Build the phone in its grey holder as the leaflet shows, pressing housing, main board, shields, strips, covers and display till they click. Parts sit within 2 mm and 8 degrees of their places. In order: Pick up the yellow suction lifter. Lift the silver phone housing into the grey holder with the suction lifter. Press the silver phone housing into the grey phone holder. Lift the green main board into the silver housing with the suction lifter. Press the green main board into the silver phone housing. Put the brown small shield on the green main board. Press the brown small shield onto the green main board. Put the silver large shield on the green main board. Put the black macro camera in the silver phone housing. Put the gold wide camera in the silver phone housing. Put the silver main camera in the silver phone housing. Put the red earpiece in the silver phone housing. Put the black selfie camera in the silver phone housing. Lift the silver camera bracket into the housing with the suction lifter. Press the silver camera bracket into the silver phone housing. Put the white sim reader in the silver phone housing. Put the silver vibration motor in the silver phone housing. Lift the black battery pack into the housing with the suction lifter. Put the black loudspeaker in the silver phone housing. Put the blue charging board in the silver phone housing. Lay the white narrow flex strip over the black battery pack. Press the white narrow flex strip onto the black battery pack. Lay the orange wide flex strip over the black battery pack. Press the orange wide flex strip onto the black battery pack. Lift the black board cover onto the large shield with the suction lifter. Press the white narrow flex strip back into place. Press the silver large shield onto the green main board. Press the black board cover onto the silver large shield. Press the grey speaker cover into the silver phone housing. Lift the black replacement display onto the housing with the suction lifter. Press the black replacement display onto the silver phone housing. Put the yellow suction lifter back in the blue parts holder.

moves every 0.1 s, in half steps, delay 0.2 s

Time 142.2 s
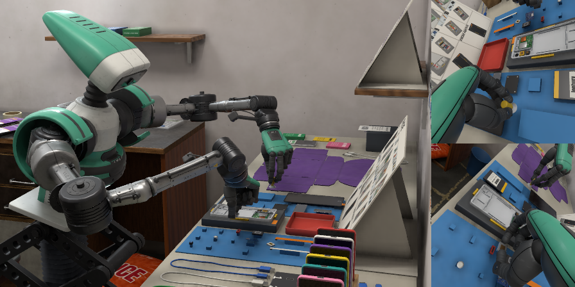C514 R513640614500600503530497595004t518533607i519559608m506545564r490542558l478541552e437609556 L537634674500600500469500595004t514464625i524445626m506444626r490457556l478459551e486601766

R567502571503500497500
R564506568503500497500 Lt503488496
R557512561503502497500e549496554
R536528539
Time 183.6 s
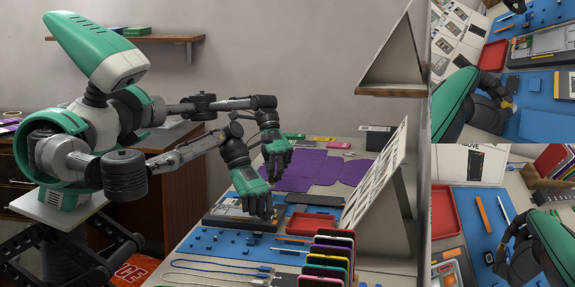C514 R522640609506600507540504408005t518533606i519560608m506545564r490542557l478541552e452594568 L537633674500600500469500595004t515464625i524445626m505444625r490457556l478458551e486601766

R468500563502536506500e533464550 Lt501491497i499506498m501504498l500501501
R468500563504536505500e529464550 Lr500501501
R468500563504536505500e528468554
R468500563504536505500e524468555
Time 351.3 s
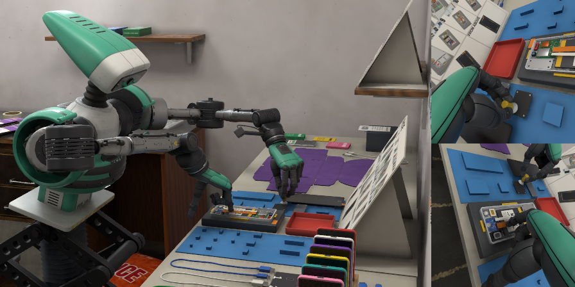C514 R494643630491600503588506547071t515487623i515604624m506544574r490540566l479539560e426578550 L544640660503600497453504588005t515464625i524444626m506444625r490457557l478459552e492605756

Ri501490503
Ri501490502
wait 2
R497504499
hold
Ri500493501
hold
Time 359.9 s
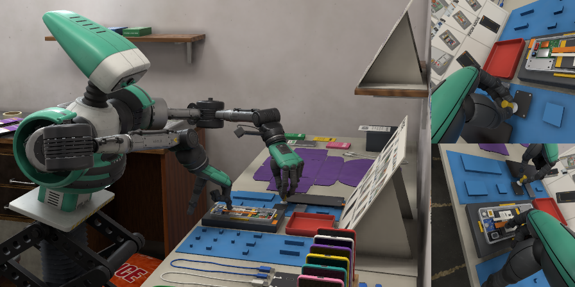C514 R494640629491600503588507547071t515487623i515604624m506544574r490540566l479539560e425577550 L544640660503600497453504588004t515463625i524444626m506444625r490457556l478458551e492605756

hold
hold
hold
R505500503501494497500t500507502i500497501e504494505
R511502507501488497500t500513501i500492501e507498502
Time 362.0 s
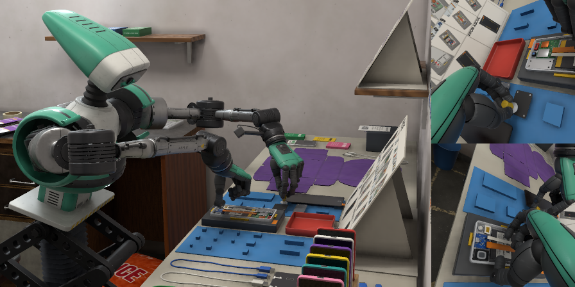C514 R506641636497600503559500581018t517524606i517570607m506544575r490540566l479539560e435581555 L544640660503600497453504588004t515463625i524444626m506444625r490457556l478458551e492605756

R513500508501484497500m500500502r500500501l500500501
R511502507501484497500m500500501
R513502506501484496500i500501500
R515502508501484496500
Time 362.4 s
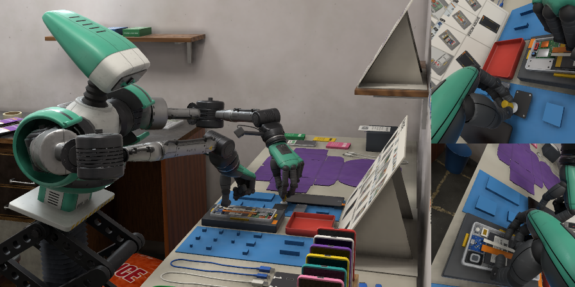C514 R509642638498600503548498588016t517525606i517569607m506543574r490540566l479539560e439584557 L544640660503600497453504588004t515463625i524444626m506444625r490457556l478458551e492605756

R513500508501484497500
R513502508499486498500
R513500508499486498500
R513502506501486497500
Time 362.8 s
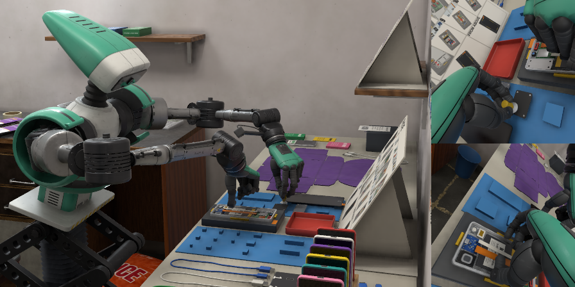C514 R512642639500600503537497593017t517524607i517569607m506543574r490540566l479539560e443587560 L544640660503600497453504588004t515463625i524444626m506444625r490457556l478458551e492605756

R510508505501488497500
R505516503e506504504
R503518501
R500516500
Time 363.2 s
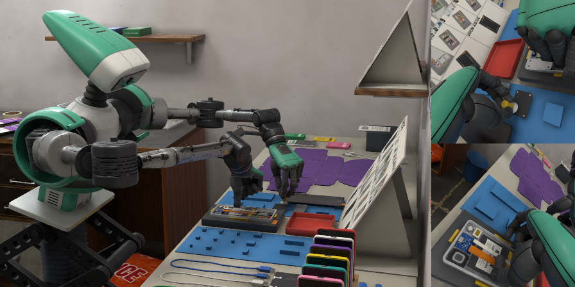C514 R514644641501600503529496595017t517524607i517569607m506543574r490540566l479539560e445589561 L544640660503600497453504588004t515463625i524444626m506444625r490457556l478458551e492605756

hold
hold
R500500500
hold
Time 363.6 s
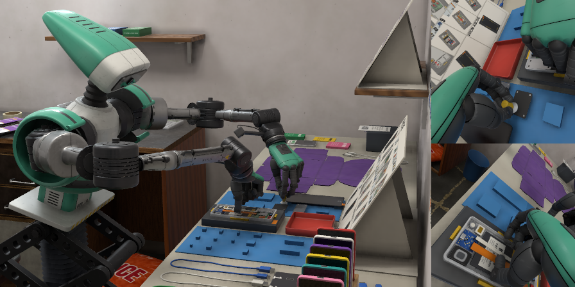C514 R514647641501600503530497595017t517524607i517569607m506543574r490540566l479539560e446590562 L544640660503600497453504588004t515463625i524444626m506444625r490457556l478458551e492605756

R498500501
R491498497496500501500
R481498493492500502500
R479498492492500502500
R479500492492500502500
R479500492490500503500
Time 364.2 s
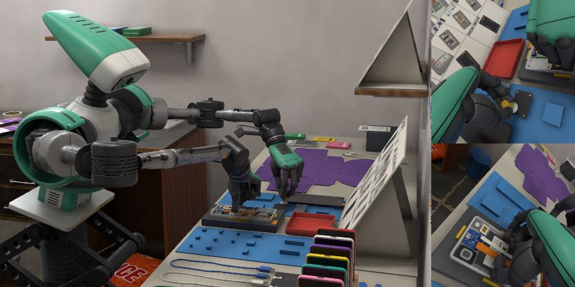C514 R511646639500600499530501596017t517524607i517569607m506543574r490540566l479539560e445588561 L544640660503600497453504588004t515463625i524444626m506444625r490457556l478458551e492605756

R479500494490500503500
R486502496 Lt500489497i498508498m500506498
R494504500498498501500
R497504499
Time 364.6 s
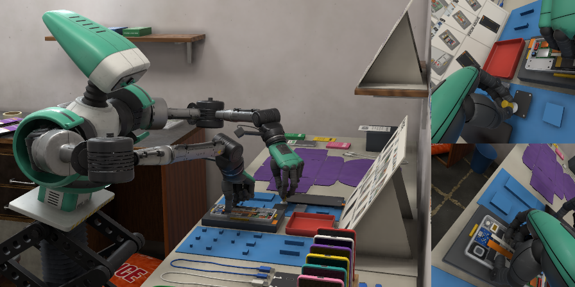C514 R508647638498600494530506595017t517524607i517569607m506543574r490540566l479539560e444587560 L544640660503600497453504588004t515463625i524444626m506444625r490457556l478458551e492605756

R499502498
R499500498 Lt501488496i498507497
R499500498
hold
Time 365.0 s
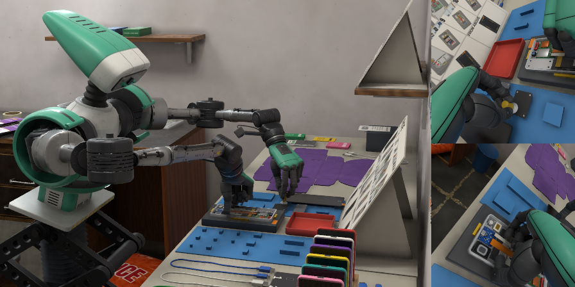C514 R507647637498600493529507596017t517524607i517569607m506543574r490540566l479539560e443587560 L544640660503600497453504588004t515464625i524445626m506444626r490457556l478458551e492605756

hold
hold
hold
R499498498
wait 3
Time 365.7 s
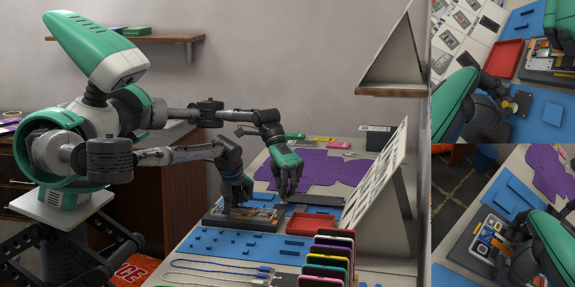C514 R507647637498600493529507596017t517524607i517569607m506543574r490540566l479539560e443587560 L544640660503600497453504588004t515464625i524445626m506444626r490457556l478458551e492605756

hold
hold
hold
R497500499
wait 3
R501498502
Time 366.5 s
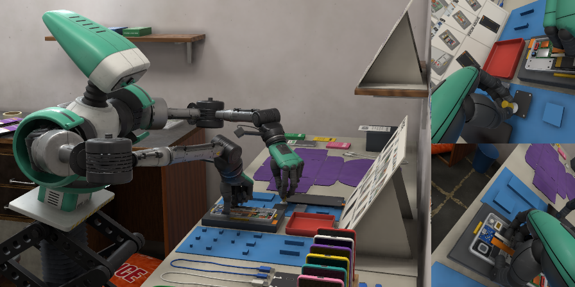C514 R507648637498600493529507596017t517524607i517569607m506543574r490540566l479539560e443587559 L544640660503600497453504588004t515464625i524445626m506444626r490457556l478458551e492605756

hold
R501496502
R503494501
R505492496
R508494493502500499500
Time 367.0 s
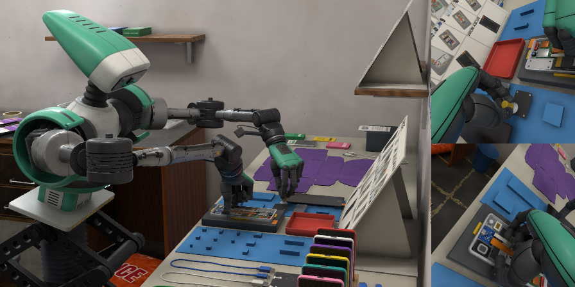C514 R507647637498600493529507596017t517524607i517569607m506543574r490540566l479539560e443587560 L544640660503600497453504588004t515464625i524445626m506444626r490457556l478458551e492605756

R512496490
R515500487504500499500e500500500
R517500486
R515500487504500499500
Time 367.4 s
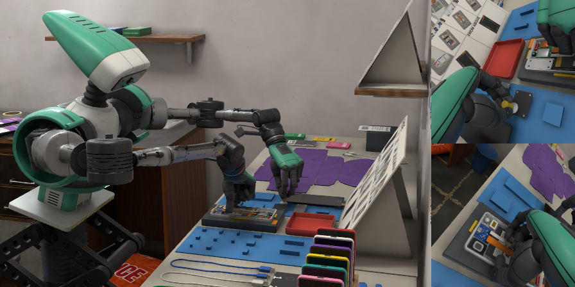C514 R509646635499600495529506596017t517524607i517569607m506543574r490540566l479539560e443587560 L544640660503600497453504588004t515464625i524445626m506444626r490457556l478458551e492605756

R508500493
hold
R500498500
hold
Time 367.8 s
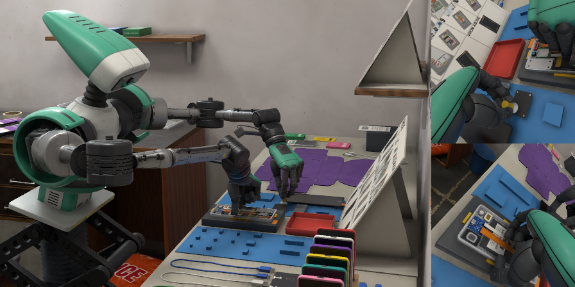C514 R512646633499600497529503596017t517524607i517569607m506543574r490540566l479539560e443588560 L544640660503600497453504588004t515464625i524445626m506444626r490457556l478458551e492605756

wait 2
R500502500
R500504500
R498504501
R498504501
hold
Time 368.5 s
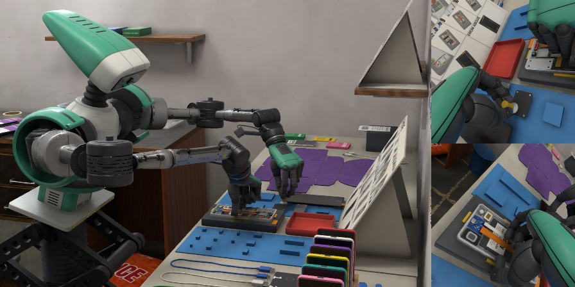C514 R512647633499600497529503596017t517524607i517569607m506543574r490540566l479539560e443588560 L544640660503600497453504588004t515464625i524445626m506444626r490457556l478458551e492605756

R500502500
R500504500
hold
R498504501
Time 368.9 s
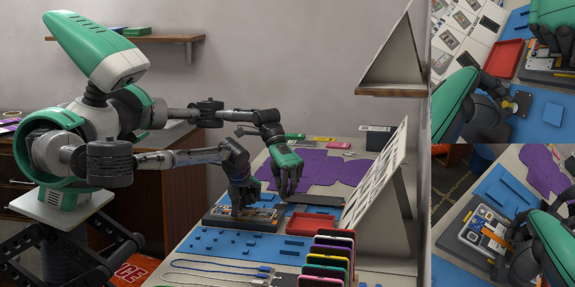C514 R512648633499600497529503596017t517524607i517569607m506543574r490540566l479539560e443588559 L544640660503600497453504588004t515464625i524445626m506444626r490457556l478458551e492605756

Ri499501501
R498504501
hold
hold
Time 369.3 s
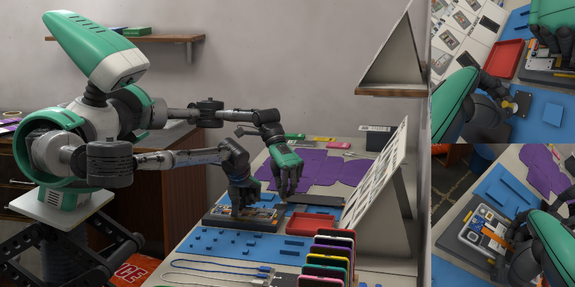C514 R512648633499600497529503596017t517524606i517569607m506543574r490540566l479539560e443589559 L544640660503600497453504588004t515464625i524445626m506444626r490457556l478458551e492605756

R500502500
R500500500i499501501
R500498500
R500494500
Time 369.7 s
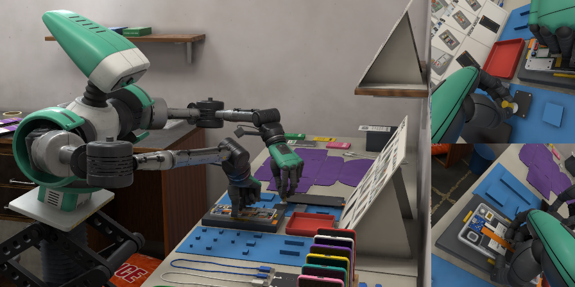C514 R512648633499600497529503596017t517524606i517569607m506543574r490540566l479539560e443589560 L544640660503600497453504588004t515464625i524445626m506444626r490457556l478458551e492605756

R501492504i499501501
R503490510502500499500i500500501
R505494517506500498500i500499500
R507498523508500498500i500499499
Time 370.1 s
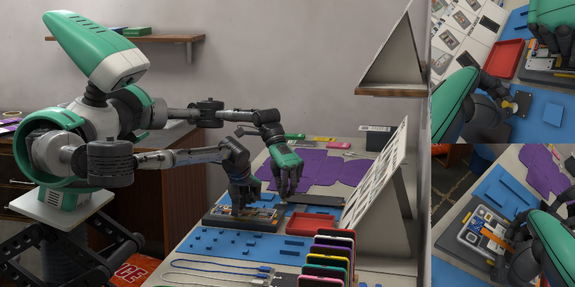C514 R512646634499600497529503596017t517524607i517570609m506543574r490540566l479539560e444588560 L544640660503600497453504588004t515464625i524445626m506444626r490457556l478458551e492605756

R509500527508500498500
R508500525506500498500
R505500515504500499500
hold
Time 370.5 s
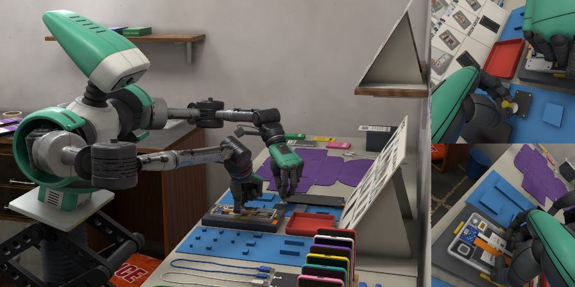C514 R514646639501600502529498596017t517524607i517569608m506543574r490540566l479539560e445590561 L544640660503600497453504588004t515464625i524445626m506444626r490457556l478458551e492605756

hold
hold
R498488501500502500500t499495500i499506500
R497478499500504500500t498489503i498511503e495484497
R498480492500508500500t497485511i498516512e492478496
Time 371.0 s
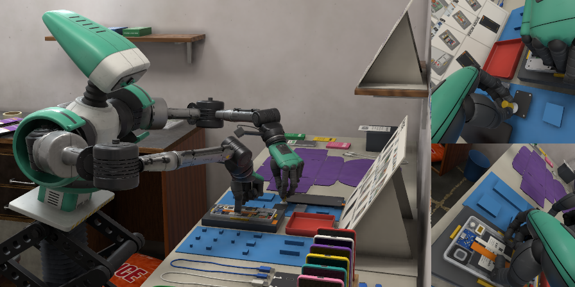C514 R514646640501600503529497596017t517524607i517569608m506543574r490540566l479539560e446590562 L544640660503600497453504588004t515464625i524445626m506444626r490457556l478458551e492605756

R498488486499514503500t499485515i499516517e489484493
R496494482499520503500t500482514i500517513
R496494482499520503500t503483507i501515505
R497494484499520503500t502484501i501512499 Lt502488496m500506497
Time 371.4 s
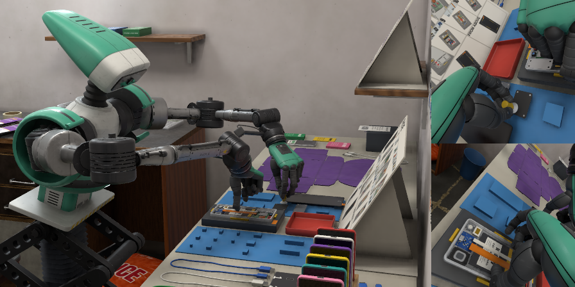C514 R514643639500600503535497594040t515509617i515587620m506543574r490540566l479539560e444587561 L544640660503600497453504588004t515464625i524445626m506444626r490457556l478458551e492605756

R495492485499520504500t499490499i500508498
R495494483499520504500
R496494482499518503500
R496494482499518503500
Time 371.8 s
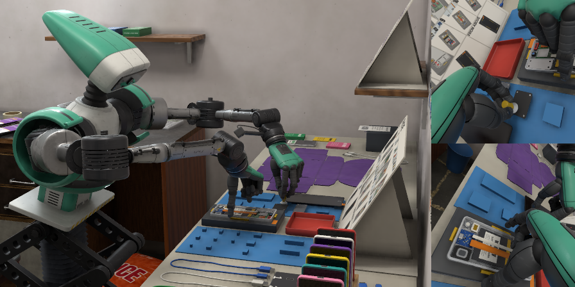C514 R513642635498600502549499587069t516490623i515604624m506543574r490540566l479539560e441585558 L544640660503600497453504588004t515464625i524445626m506444625r490457556l478458551e492605756

R497494484499520503500
R497492484499520503500
R495494485499520503500e486484494
R495494483499520504500e486480496
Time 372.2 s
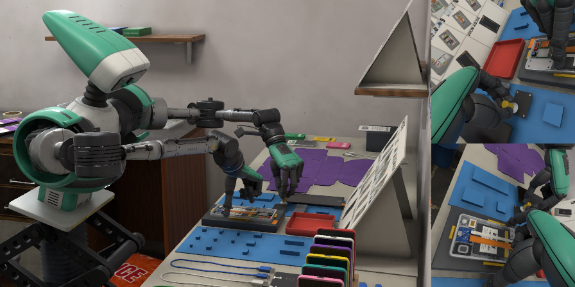C514 R513640631497600502561501579071t515488623i515605623m506543574r490540566l479539560e437582556 L544640660503600497453504588004t516464625i525445626m506444625r490457556l478458551e492605756

R496494482499518504500
R496494482499518503500
R495494483499520503500
R495494485499520503500
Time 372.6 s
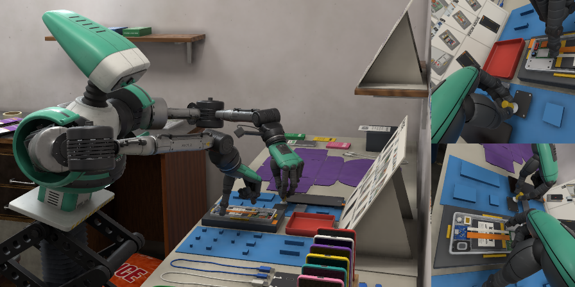C514 R512639627494600502573503568071t515488623i515605623m506543574r490540566l479539560e434579555 L544640660503600497453504588004t516464625i525445626m506444625r490457556l478458551e492605756

R497494484499520503500
R496494482499520504500
R495494483499518504500
R495494485499516503500
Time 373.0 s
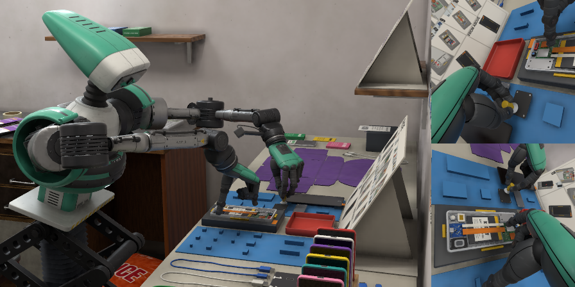C514 R511638624493600502583505556071t515488623i515605623m506543574r490540566l479539560e431577554 L544640660503600497453504588004t516464625i525445626m506444625r490457556l478458551e492605756

R498494486499516503500
hold
hold
hold
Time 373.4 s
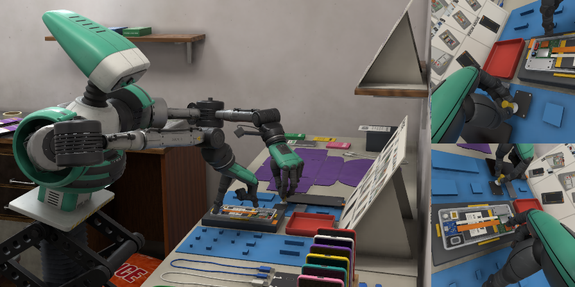C514 R510637621491600503588507546071t515488623i515605623m506543574r490540566l479539560e429576553 L544640660503600497453504588004t516464625i525445626m506444625r490457556l478458551e492605756

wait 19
Lt500488496i498506498
hold
hold
Lt500490497m500505498
